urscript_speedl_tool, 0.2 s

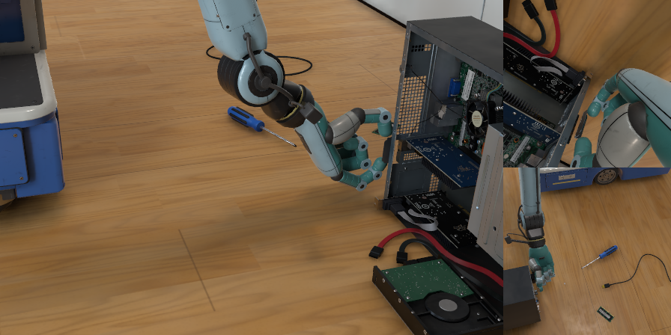R 226 484 981, 95 4 31, -4 100 -1, 22, tips 20 28 128, 20 83 130, 7 53 77, -12 49 68, -26 49 62. Camera 573, 1 47 88, 100 -3 0

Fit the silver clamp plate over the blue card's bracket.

speedl(in_tool([0.000, -0.001, -0.003, 0.00, 0.00, 0.00]), a=5)
rq_move(241)
set_thumb([0.000, 0.000, 0.000])
set_index([0.000, 0.000, 0.000])
set_middle([0.000, 0.000, 0.000])
set_ring([0.000, 0.000, 0.000])
set_little([0.000, 0.000, 0.000])
